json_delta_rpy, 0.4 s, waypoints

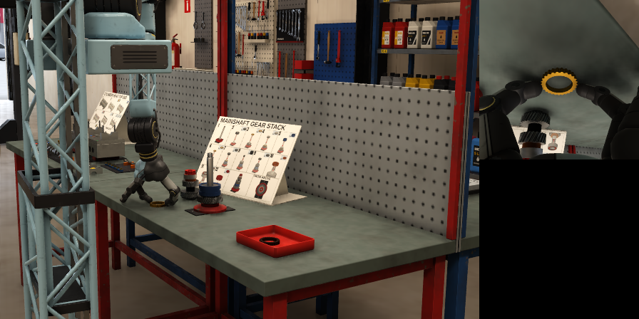R 320 460 11, 25 23 -94, -64 77 2, 52, tips 0 -38 161, 30 125 157, 0 37 164, -30 124 157. Camera -356 -1657 544, 41 89 -17, 91 -42 1

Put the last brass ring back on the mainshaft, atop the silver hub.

{"arm": {"position": {"x": 0.0, "y": 0.1, "z": -2.0}, "rotation": {"roll": -0.3, "pitch": 0.3, "yaw": 0.1}, "grip": 0.29, "thumb": {"thumb_x": 0.0, "thumb_y": 4.4, "thumb_z": -3.3}, "index": {"index_x": 0.0, "index_y": 0.8, "index_z": 0.2}, "middle": {"middle_x": 0.0, "middle_y": -4.5, "middle_z": -4.0}, "ring": {"ring_x": 0.0, "ring_y": 0.1, "ring_z": -0.5}}}
